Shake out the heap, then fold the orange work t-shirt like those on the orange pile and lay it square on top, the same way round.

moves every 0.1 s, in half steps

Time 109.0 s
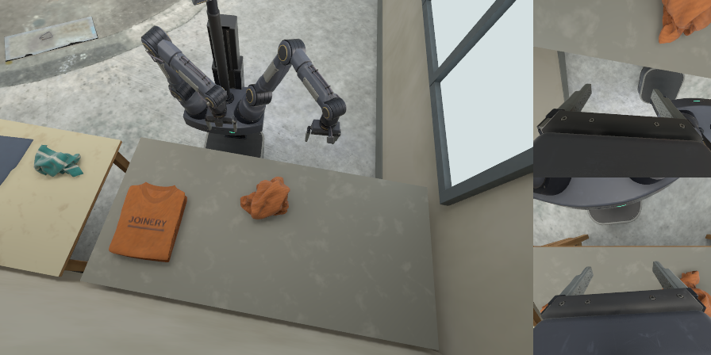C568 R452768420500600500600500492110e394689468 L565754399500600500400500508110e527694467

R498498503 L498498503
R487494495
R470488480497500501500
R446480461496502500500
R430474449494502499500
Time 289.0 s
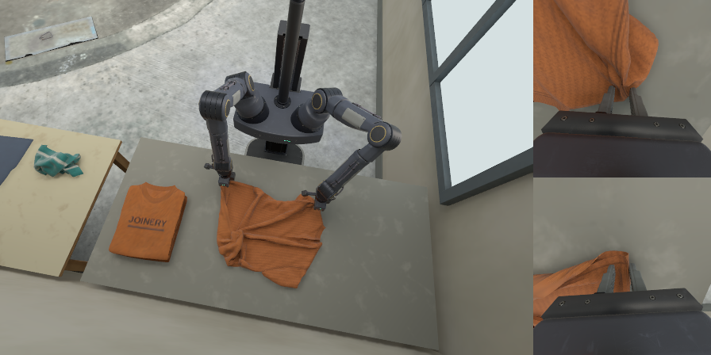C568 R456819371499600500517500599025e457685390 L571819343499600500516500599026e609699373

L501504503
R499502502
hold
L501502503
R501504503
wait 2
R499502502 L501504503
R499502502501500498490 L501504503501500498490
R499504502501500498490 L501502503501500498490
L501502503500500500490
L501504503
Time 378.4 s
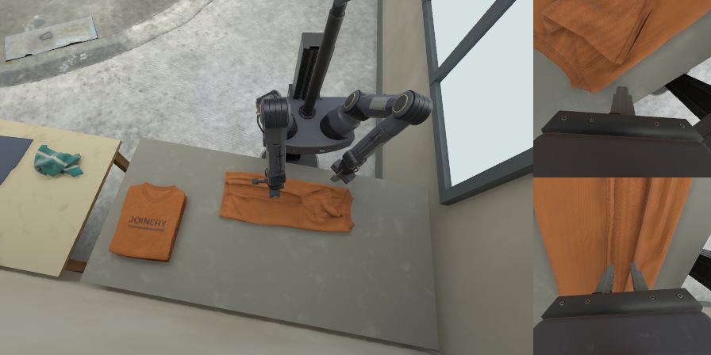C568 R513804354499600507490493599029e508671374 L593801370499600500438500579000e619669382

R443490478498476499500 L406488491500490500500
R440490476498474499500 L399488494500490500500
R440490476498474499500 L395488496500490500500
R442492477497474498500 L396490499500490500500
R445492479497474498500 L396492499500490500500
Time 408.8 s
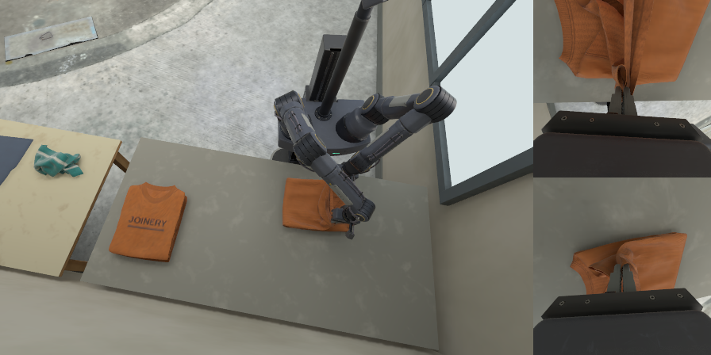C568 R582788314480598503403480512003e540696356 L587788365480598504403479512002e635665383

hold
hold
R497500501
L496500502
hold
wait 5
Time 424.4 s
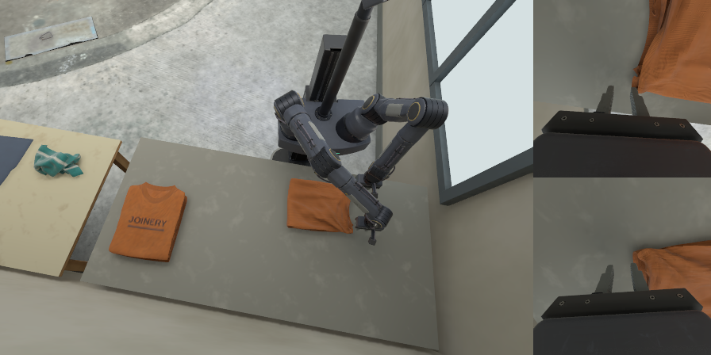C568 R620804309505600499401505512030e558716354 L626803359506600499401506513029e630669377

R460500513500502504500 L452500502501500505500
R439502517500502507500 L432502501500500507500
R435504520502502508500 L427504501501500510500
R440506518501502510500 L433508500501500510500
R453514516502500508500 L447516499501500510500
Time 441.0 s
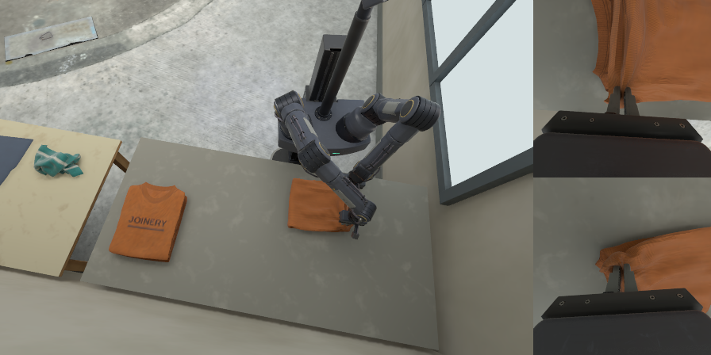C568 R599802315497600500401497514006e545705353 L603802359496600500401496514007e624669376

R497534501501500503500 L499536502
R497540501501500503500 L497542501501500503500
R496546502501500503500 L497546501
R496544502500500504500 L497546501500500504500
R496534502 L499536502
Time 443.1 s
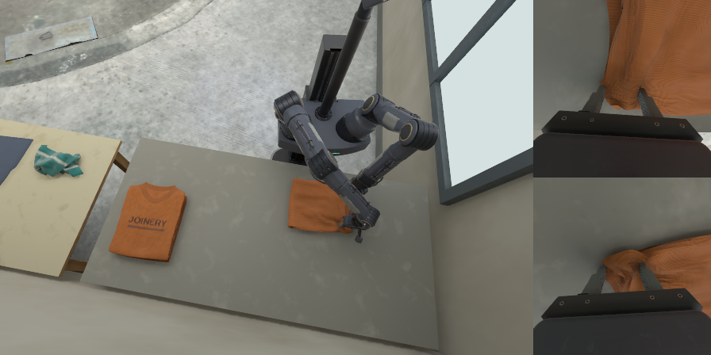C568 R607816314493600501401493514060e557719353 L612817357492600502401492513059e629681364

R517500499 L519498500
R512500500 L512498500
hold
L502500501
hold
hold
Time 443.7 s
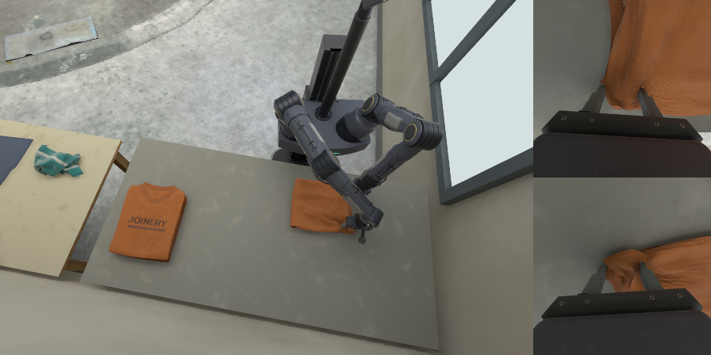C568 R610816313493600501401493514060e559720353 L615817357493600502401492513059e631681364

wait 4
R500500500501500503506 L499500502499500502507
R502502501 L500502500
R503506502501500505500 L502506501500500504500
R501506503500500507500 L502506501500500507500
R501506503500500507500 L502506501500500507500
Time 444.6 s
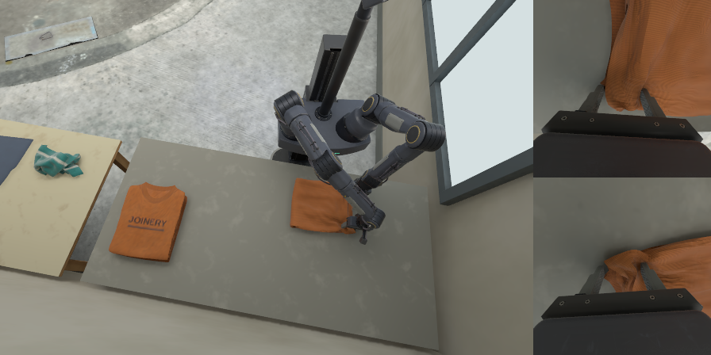C568 R611818313489599502402489514066e562723354 L616818357489599501401489513066e636683364

R501504503500500504500 L502504501501500505500
R499502502501500503500 L499502502501500503497
L500500500500500500509
hold
hold
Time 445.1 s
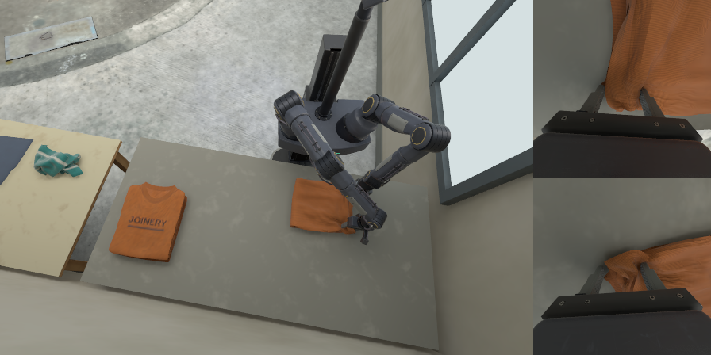C568 R611818313486599503402486514066e564724355 L616818356487599502402487513064e639684363

hold
hold
hold
hold
R496500502501500503490 L496500502500500504492
R493500503500500507500 L493500503502500508490
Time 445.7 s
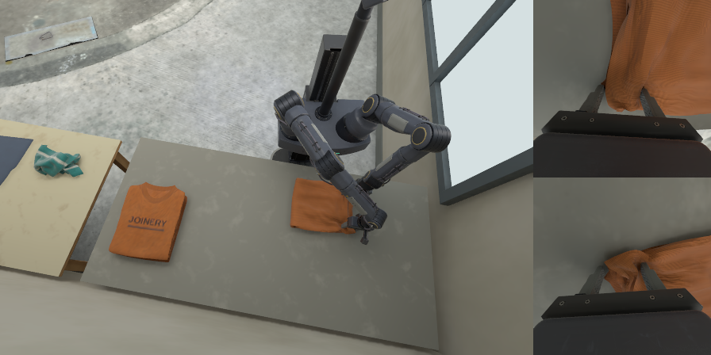C568 R611818313485599503402485514066e564725355 L616818356486599502402485513066e640684363

R493500503500500507500 L493500503502500508500
R491502504501500505500 L492502502500500504490
R489502503501500505500 L492502502500500504500
R489502503500500504490 L492500502501500503495
R491502504500500504500 L495500501501500503500
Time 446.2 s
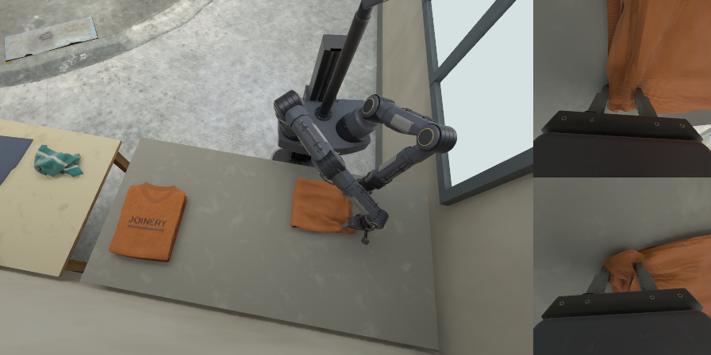C568 R610818313481598503403481513047e566726356 L614818357481598503403481513047e646685364

R491500504501500505496 L492500502500500504496
L492500502501500505500
R492500502500500504496 L493500503501500505496
R492500502501500505500 L493500503
R492500502501500505495 L493500503500500504495
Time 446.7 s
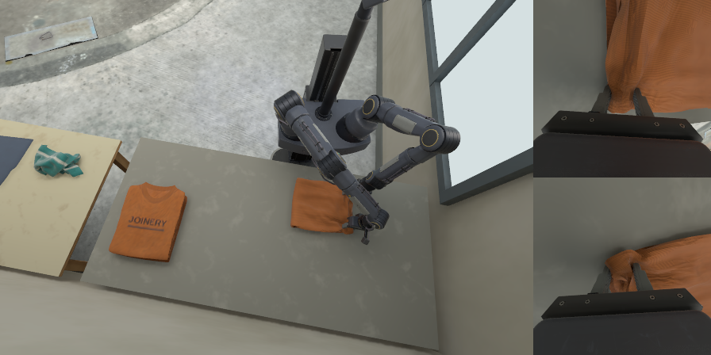C568 R608818313477597504404477513039e567727356 L613818357477597503404477513039e649686364

R493500503501500505500 L492502502501500505500
R492500502500500507496 L495500501500500507496
R493500503500500507500 L493500503500500507500
R493500503500500507500 L493500503500500507500
hold
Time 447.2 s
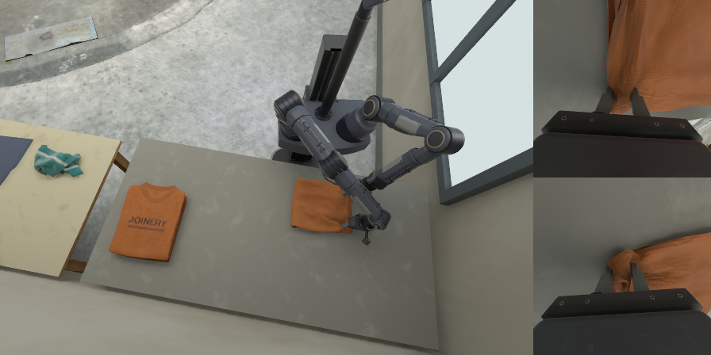C568 R607818313472596505405471513031e570729357 L612818357472596504405471513031e655689364

hold
hold
hold
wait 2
R492502502501500503496 L495500501502500504496
R491502504502500508490 L492500502502500508490
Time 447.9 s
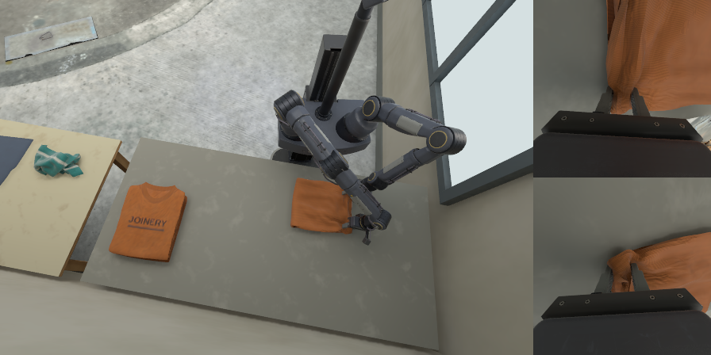C568 R607818313470595505406470513031e570729358 L612818357469595505406469512030e657689364

R489502503503500511490 L492500502501500510490
R489502503502500513500 L492500505501500510494
R487504502501500514500 L493500503503500511500
R491500504501500514490 L493500503504500514492
R491502504503500511490 L493500503501500510500
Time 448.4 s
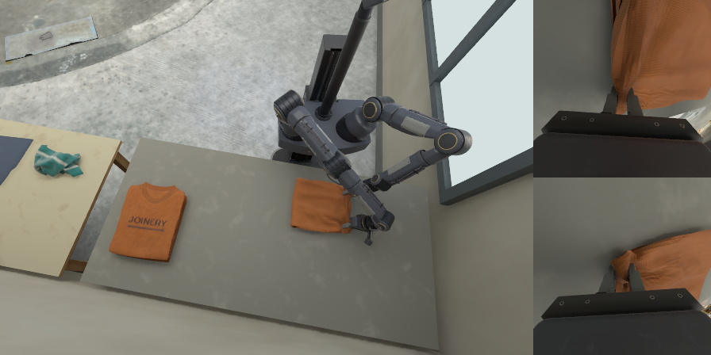C568 R606817313460591506409459512022e575736361 L610818357460591506409459512015e668695367

R491504504501500505490 L493502503500500504492
R490506506 L492504502499502502492
R488506505 L493506503500500500495
R493504503500500500493 L495506501501500498495
R496504502500500500493 L496506502501500498495
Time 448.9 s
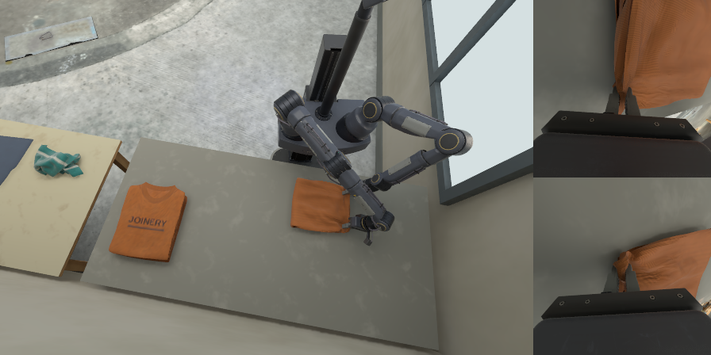C568 R604817314458591506410458512011e576737361 L609817357458591506410458512009e670696367

R498504503501500498495
R498504503501500498495
R499506502501500498495
hold
hold
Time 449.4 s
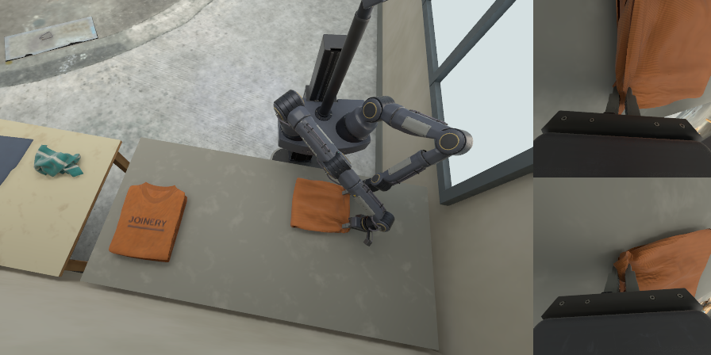C568 R604817314458590507410457512009e576738362 L609817357458591506410458512009e670696367

hold
R498496503498500496500 L496496502
R498486503499500495500 L495486501500500496500
R495476504500500493500 L493476503
R492466505500500493500 L491466504500500493500
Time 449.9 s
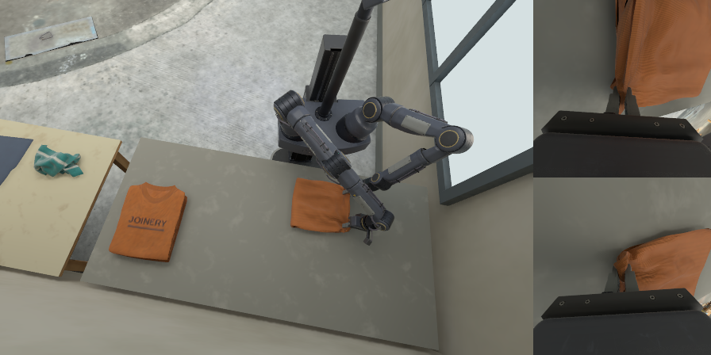C568 R604814314460592507409460512009e574732360 L609814357460591506409460512009e668693368

R493456503498500492500 L492460505500500493500
R494456506497500493500 L492458505500500493500
R494458506499500495500 L493460503499500495500
R495460504499500495500 L493462503500500496500
R495468501499500495500 L493468503500500496500
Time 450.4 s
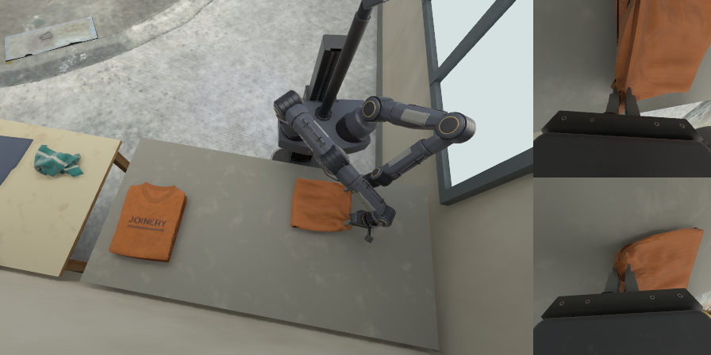C568 R603804315466594505407465513009e567719358 L607804358465594506407465512009e663682373

R496476502500500496500 L495476501500500496500
R496488502 L496488502
L499496502
hold
hold
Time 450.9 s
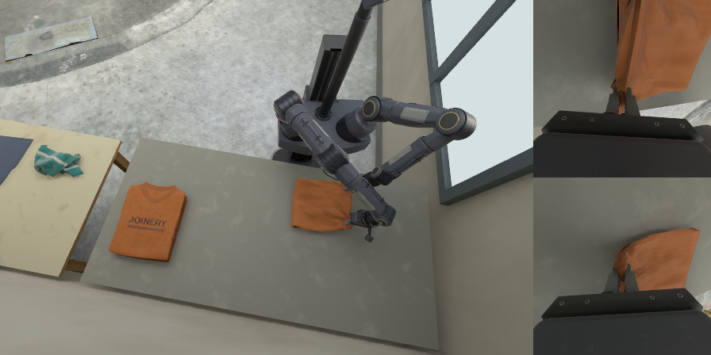C568 R602802315467594505407466513009e566716357 L607802358466594506407466512009e661679375

hold
hold
hold
R496498502
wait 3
R491480504498500499500 L491480504499500497500
R483460506498500496500 L483460506498500496500
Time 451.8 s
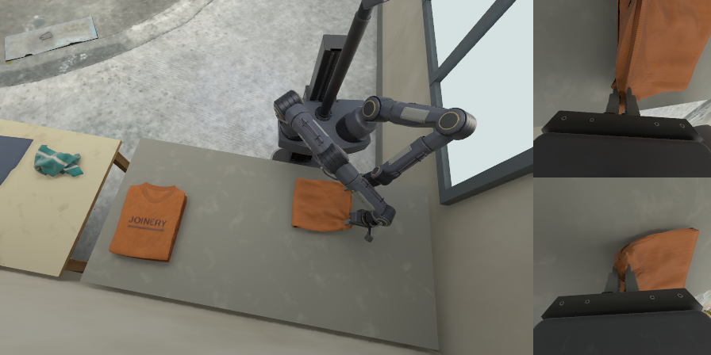C568 R602801315467594505407466513009e565714357 L607801358467594506407466512009e661678375

R473438507499500495500 L473438507497500493500e485458537
R465426507500500493500 L464426509499500495500e482454545
R461420507499500495500e441436505 L461420507500502493500e476452548
R458422508499500495500 L457422509498502492500e474456547
R456424507499500495500 L455426508498500492500e476464541
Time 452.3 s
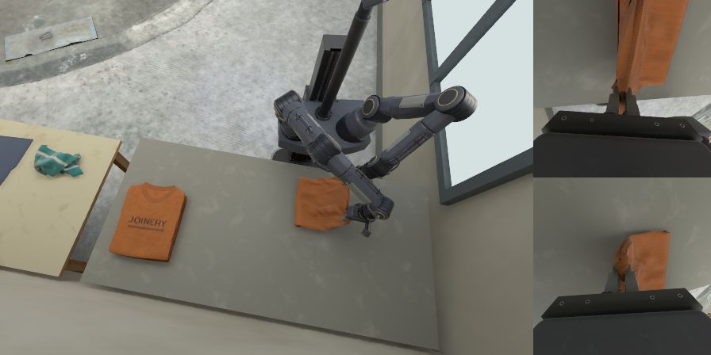C568 R593783316472596503405472513009e552698358 L598783359472596504405472513009e655666387

R454424507498500492500 L454426507497500493500
R449428507498500492500 L449428507498500492500
R447430508499500490500 L444430509498500492500
R443430506499500490500 L436432506499500490500
R439432505499500490500 L429432507500500488500
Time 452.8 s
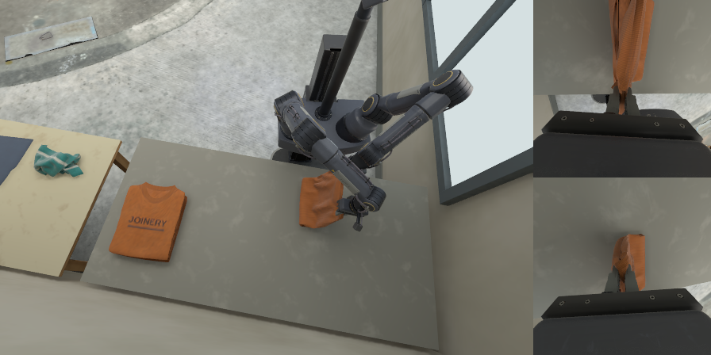C568 R580765317479598502403479514009e535683364 L585765361479598502403479514009e648660395

R436434506500500488500 L423434508498500487500
R435434508498500487500 L422436510498500487500
R435438508498500487500 L432440509498500487500
R436442506498500487500 L443442506498500487500
R444450504500504488500 L466450503497504489500
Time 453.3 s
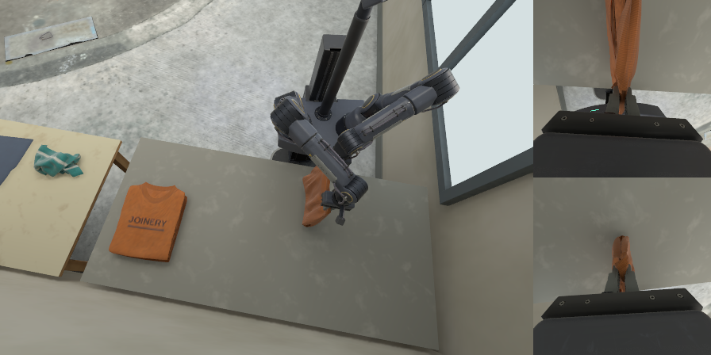C568 R564749318490600500401490514008e517672374 L567748362490600501401490514008e636658394

R452454502499510490500 L484456500497510489500
R455458501497516489500 L496460495497518489500
R454460499496520491500 L499462490497522489500
R455462494496524491500 L499464486497524489500
R457464491496524491500 L500466481495524488500
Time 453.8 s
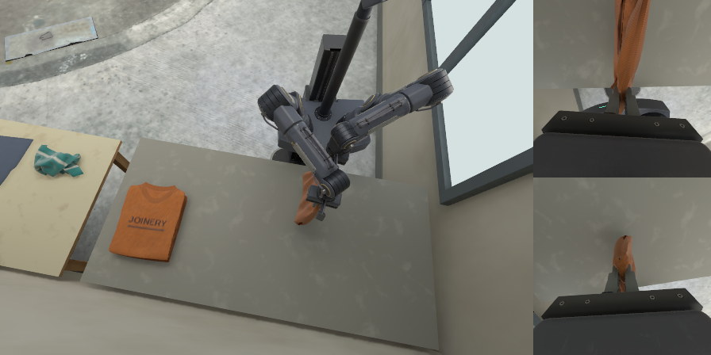C568 R551738318499600499404499528008e508668382 L564738360499600499404500529008e632658393

R459466490495524488500 L499466478494524490500
R459468490495526488500 L500468477496524491500
R465470489496526491500 L499472474496524491500
R470472487496524491500 L500474472495526488500
R478476489496524491500 L500476472495526488500
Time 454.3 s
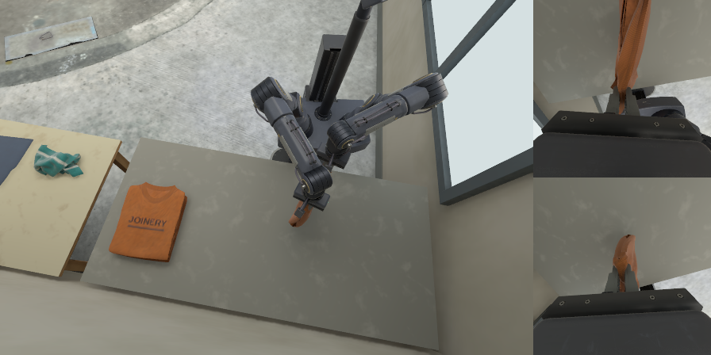C568 R541730314508600495413509548008e503666388 L564730353508600495413509548008e628660390

R485476491496526491500 L500476472496524491500
R491478492493526491500 L502480473495524492500
R495480492493524491500 L506482471492526493500
R497482493492524493500 L510482471491526492500
R498482492492524493500 L515480467491526492500
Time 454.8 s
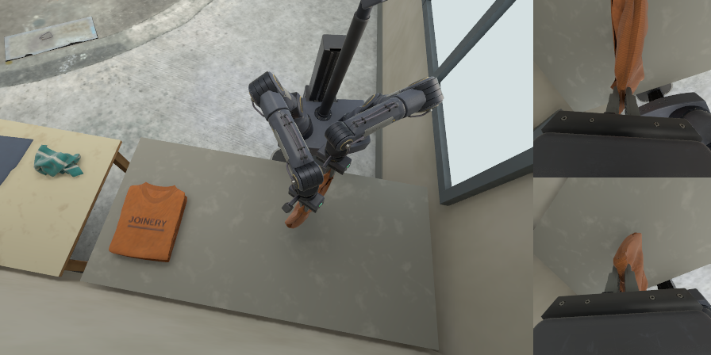C568 R538725311513598487427519566008e501664392 L564725345514598488427518566008e626661388

R500484493492524493500 L518482466492524493500
R498482492492526493500 L523484465491526495500
R497484493491526495500 L526486464490526494500
R499484495491526495500 L529486463491526492500
R500486496492524493500 L529486463492526493500
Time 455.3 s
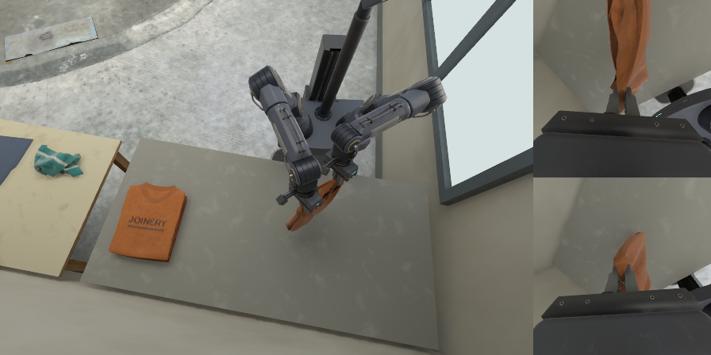C568 R537722309515596477444527578008e501662396 L570721335515596478444527578008e628661388

R499488495492524493500 L529488463492524493500
R499492497492526493500 L530490465491524492500
R501492498491526492500 L530494465490526494500
R503494499490524494500 L529496466489526496500
R508496498488522497500 L530494465488524497500
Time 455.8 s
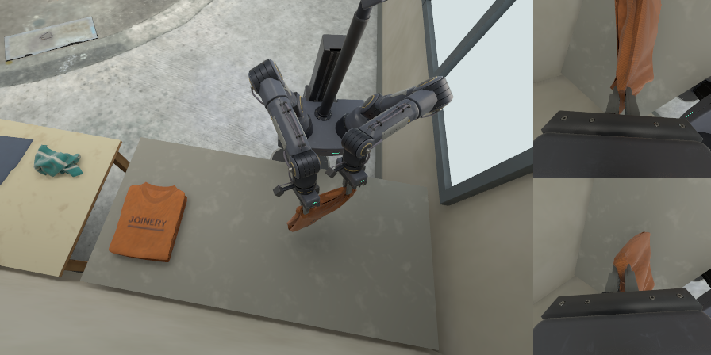C568 R537720308515593467464536586008e501660400 L577720325514593467464536586008e634661389

R515496498488522497500 L532496466488522497500e531500502
R522496499486524496500 L537496466486522496500
R529496498486524496500 L539496465486524496500
R533494499485524498500 L541494466486524496500
R538494499488524497500 L543494467486524496500
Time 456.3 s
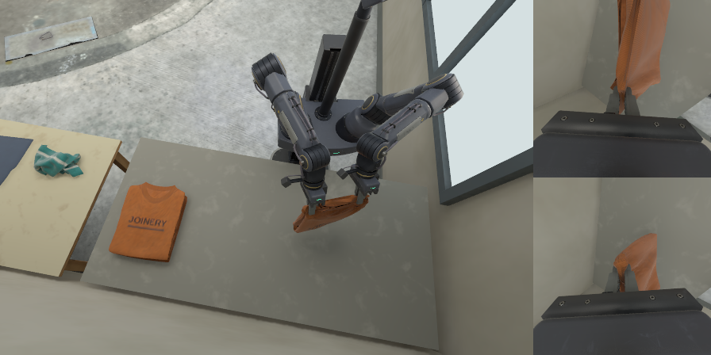C568 R543719307509588454483547587008e503658404 L586719316509589455483546587008e642660392

R542496499488524497500 L544496465486524496500
R546498501488522497500 L545496466486524496500
R546496501486522496500 L544496468488522497500
R537496504488518497500 L538496476489518498500
R526496504492512498500 L526496483491512499500
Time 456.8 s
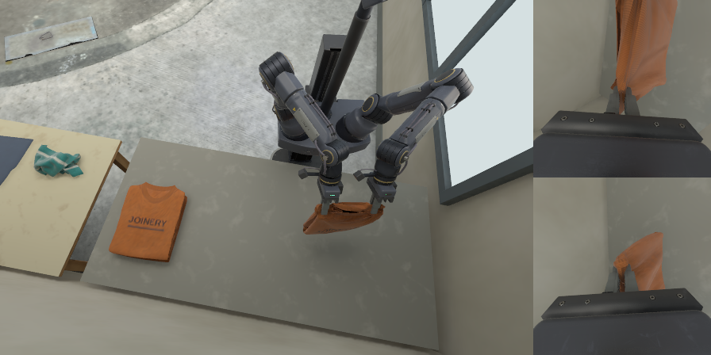C568 R554719306501582443500557582008e509656403 L597719307501583444501556583008e650659396

R512498503497508498500 L512496491
R503498502
hold
hold
hold
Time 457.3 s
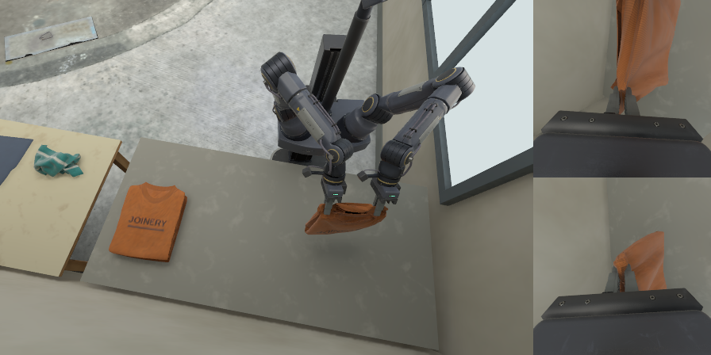C568 R556719306500582442503558582008e510656403 L599718306500582443503557582008e651659397

hold
R501498503
L501498503
L501498503498502499500
hold
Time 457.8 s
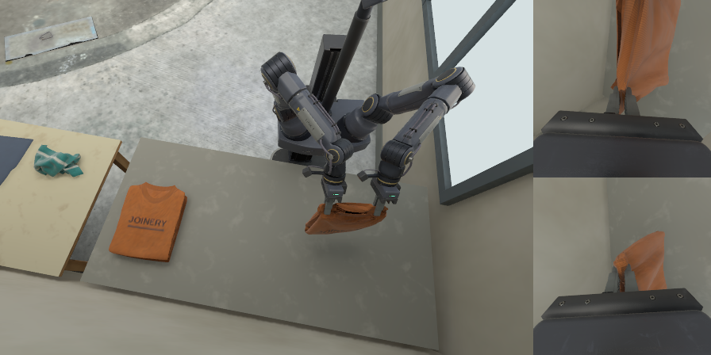C568 R556719306500582442503558582008e510656403 L599718306500582442503558582008e651659397

R501498503
hold
hold
B500499500
B499495500
B498488499
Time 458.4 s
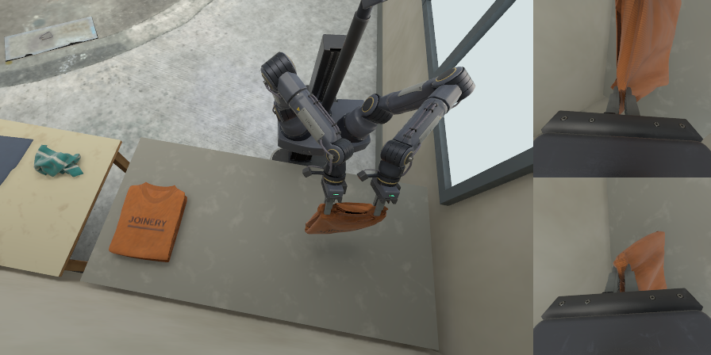C568 R556719306500582442503558582008e510656403 L599718306500582442503558582008e651659398

B497481498
B495476498
B494470498
B493464497
L498498503 B493458496
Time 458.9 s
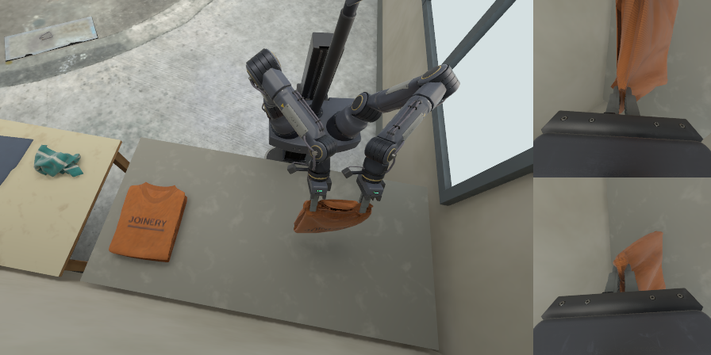C568 R541718309499582442504558582008e496656406 L585718308499582442504558582008e637659400

B491453495
B490448495
B490443495
B490440495
B488436495
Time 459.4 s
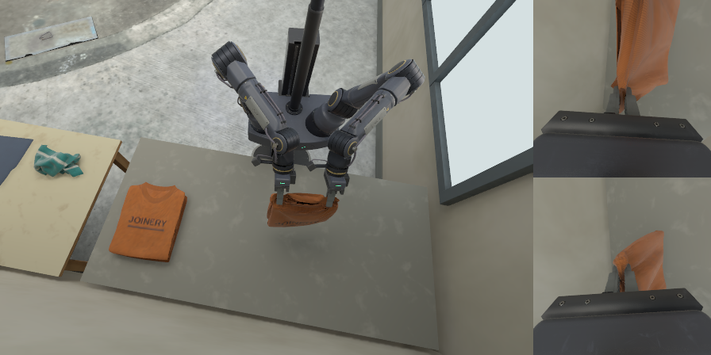C568 R511718315498582442505558582008e468656412 L555718313498582442505558581008e609659404

B487432494
B487429494
B487427493
B486425493
B486425493
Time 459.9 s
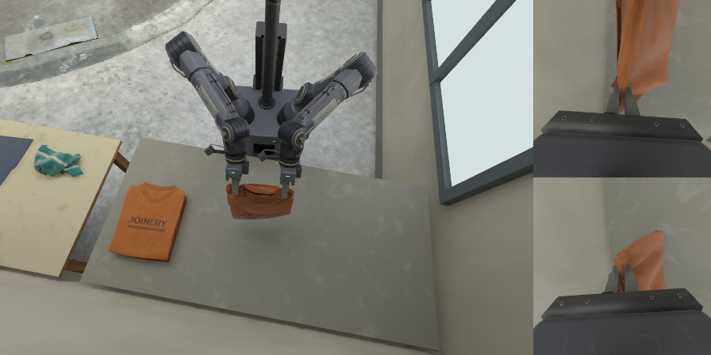C568 R472719324497582442507558581008e430656422 L515718321497582442507558581008e571659410

B486425494
B485422494
B485423494
B486425493
B487427493
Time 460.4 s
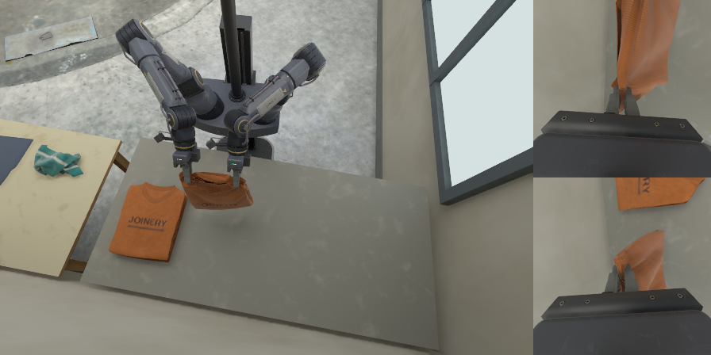C568 R429719334496582442509558581008e391656433 L473718331496582442509558581008e531659418

B487428493
B487430494
B487433494
B488438495
B489442495
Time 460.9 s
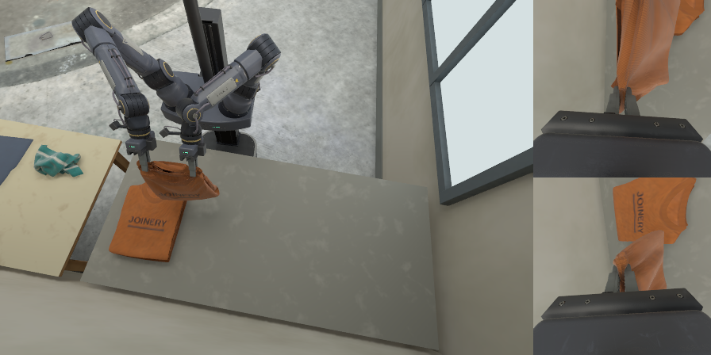C568 R391719345495582442511558581008e355656444 L435718340494582442511558581008e495659426

B490446495
B491449495
B492454496
B493461497
B494467497
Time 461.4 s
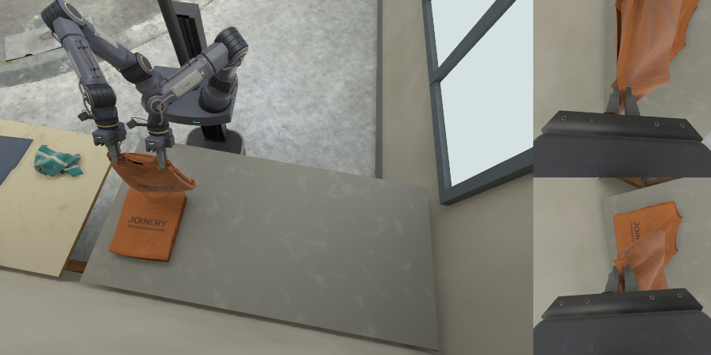C568 R365719352494582443512558581008e330656452 L408718347494582442512558581008e470659432

B495472498
B496478498
B497484499
B498491499
hold
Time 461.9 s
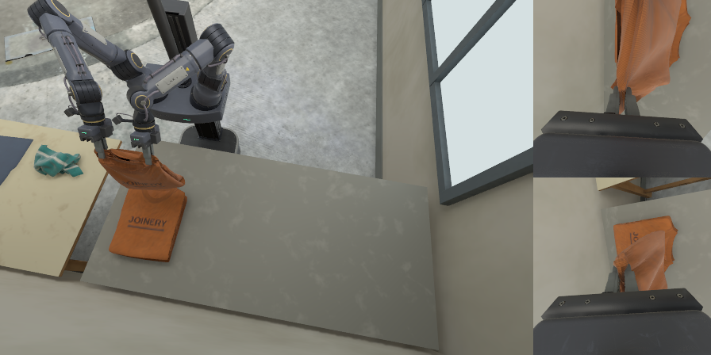C568 R354719355494582443513558581008e320656456 L397718350493582443513558581008e460659435

hold
hold
hold
hold
hold
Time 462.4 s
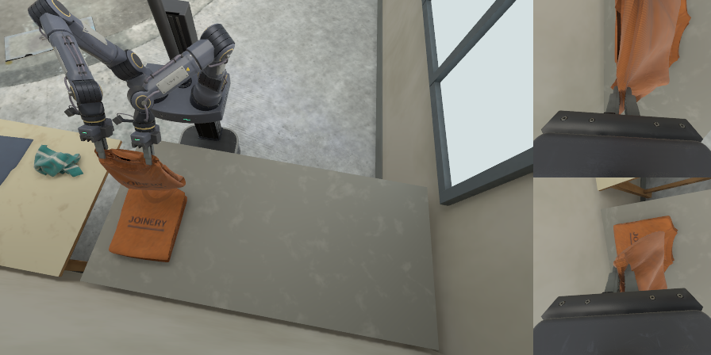C568 R354719355493582443512558581008e320656456 L397718350493582443512558581008e460659435

hold
hold
hold
hold
R498498485497500501500 L498498485496500500500
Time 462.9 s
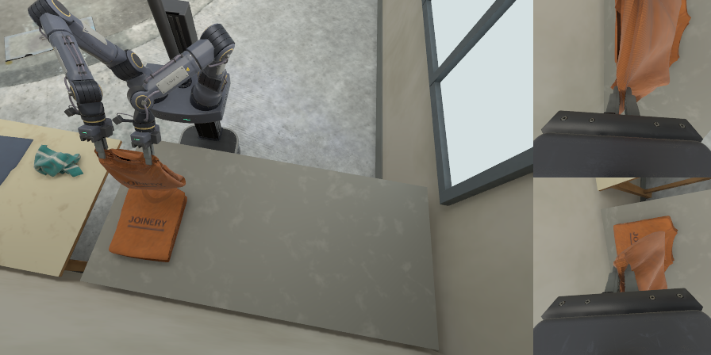C568 R354719355493582443512558581008e320656456 L397718350493581442512558581008e460659435

R491498464493500500500 L493498465493500500500
R485498442490502501500 L487498443490502501500
R482498429487502502500 L485498428487502502500
R485498424486500501500 L485498424485500502500
R484498421485500502500 L486496422483500501500
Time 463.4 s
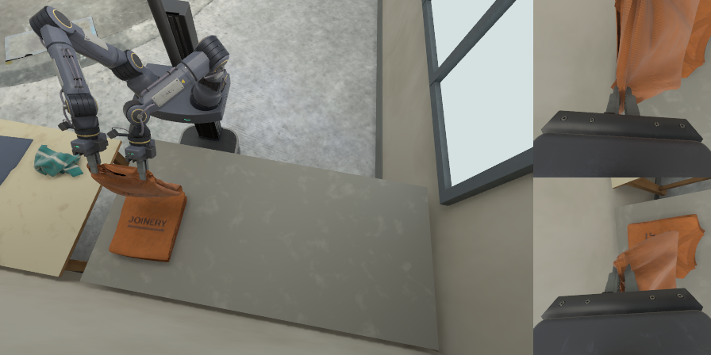C568 R351719338492576435512565575008e322659447 L394719333492576435512565575008e455663426

R484496421485500502500 L486496422483500501500
R486496422485500502500 L486498422485502502500
R485498424483502501500 L486498422485502502500
R486498422483502501500 L489498421483500501500
R489498424483500501500 L489498424483500501500
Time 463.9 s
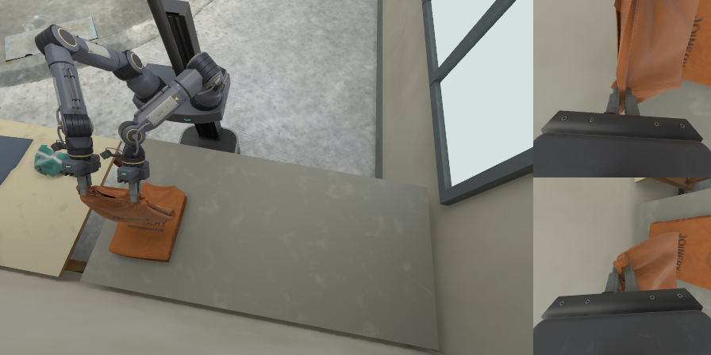C568 R347719317491567426511575566008e325666435 L391719312491567426511575566008e448670415

R489500421480500502500 L488500423480500502500
R489502421480500502500 L490502422478500501500
R489504424480500502500 L489504424477500503500
R490504422477500503500 L490504422479500504500e471550455
R490506427479500504500 L491506425480500502500
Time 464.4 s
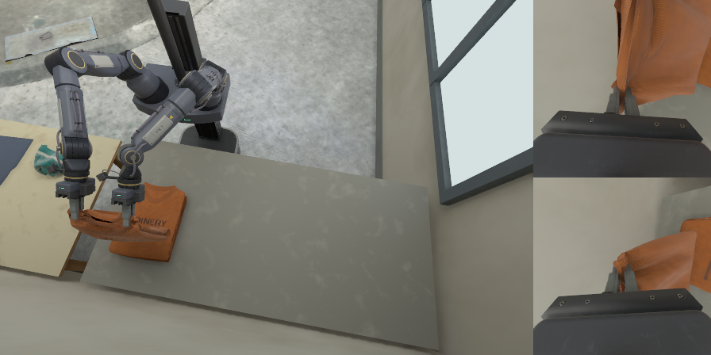C568 R345720296490553416509585552008e330675422 L388720291490553416509585553008e441680405

R494504440483500501500 L495504439483500501500
R494502459488500500500 L495502457487500502500
R497498482493500500500 L497498482492500502500
hold
hold
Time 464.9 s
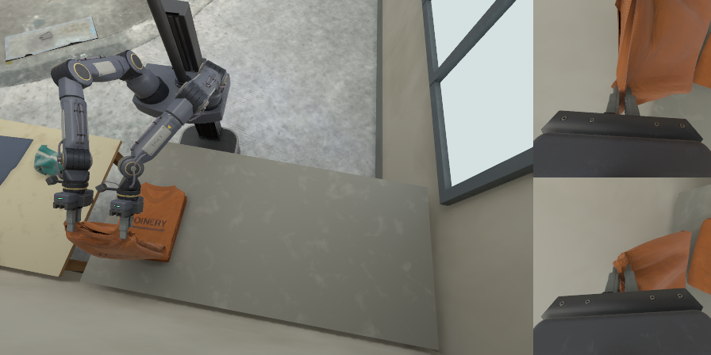C568 R344721288489547413508588547008e332682416 L387721283489547412508588546008e437686400

hold
hold
hold
hold
hold
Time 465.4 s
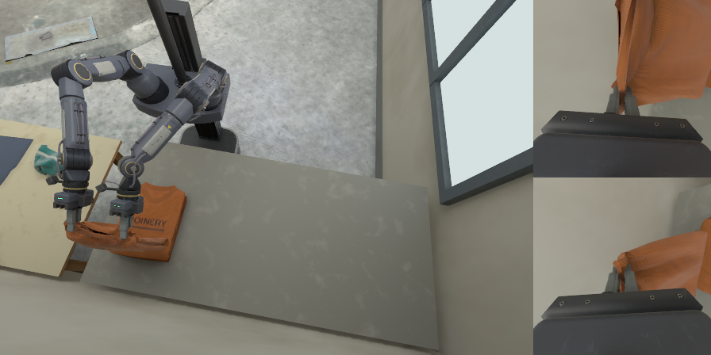C568 R344721288489547413508588547008e332682416 L387721283489547412508588546008e437686400

hold
hold
hold
hold
hold
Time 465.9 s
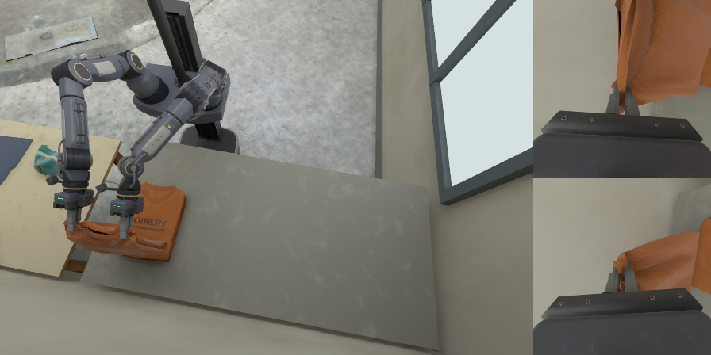C568 R344721288489547413508588547008e332682416 L387721283489547412508588546008e437686400

hold
hold
hold
hold
hold
